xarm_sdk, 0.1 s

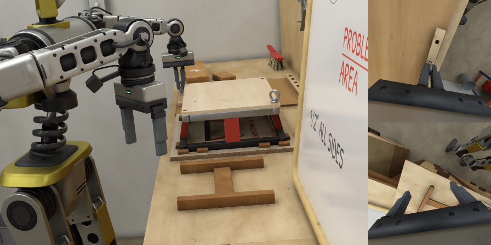R 360 -301 163, 0 0 -100, -77 64 0, 99. L 202 604 65, 0 0 -100, -96 -27 0, 7. Base. Camera 694 -1250 492, -25 93 -28, 97 23 -10
right.set_servo_cartesian([359.9, -300.7, 162.9, -180.0, -0.3, -130.0])
right.set_gripper_position(764)
left.set_servo_cartesian([201.7, 603.6, 65.5, -179.8, 0.2, -74.5])
left.set_gripper_position(52)
base.move(0.0, 0.0, 0.0)

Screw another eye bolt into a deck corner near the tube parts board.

right.set_servo_cartesian([359.9, -300.8, 163.0, -180.0, -0.3, -130.0])
left.set_servo_cartesian([213.0, 602.4, 87.5, -179.8, 0.2, -69.5])
left.set_gripper_position(0)
